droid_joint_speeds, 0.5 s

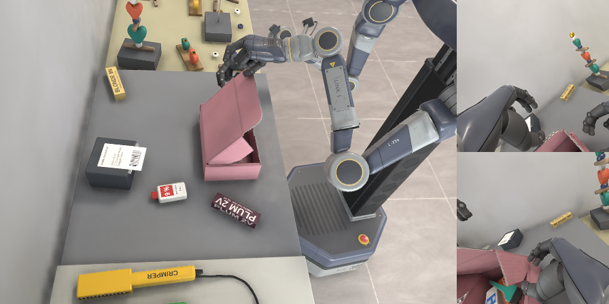R joints 28 4 -13 111 47 -58 29, 520 -152 120, 38 82 -42, 91 -41 3, 36, tips 15 21 124, 24 72 126, 7 72 125, -10 40 66, -22 39 59. L joints 4 64 -56 103 11 -84 46, 536 -81 263, 46 -17 -87, -81 31 -50, 43, tips 15 -17 125, 24 -76 125, 6 -76 126, -10 -41 66, -21 -39 60. Torso joints 530. Base. Camera 788 624 888, -21 -56 -80, -97 22 10

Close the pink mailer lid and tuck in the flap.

[0.06, 0.31, 0.06, -0.74, 1.00, -0.22, -0.94, 0.62, 0.000, 0.000, 0.000, 0.000, 0.000, 0.000, 0.000, 0.000, 0.000, 0.000, 0.000, 0.000, 0.000, 0.000, 0.000, 0.00, 0.00, 0.00, 0.00, 0.00, 0.00, 0.00, 0.55, 0.000, 0.000, -0.002, 0.000, 0.000, 0.000, 0.000, 0.000, 0.000, 0.000, 0.000, 0.000, 0.000, 0.000, 0.000, 0.000, 0.000, 0.000, 0.000]
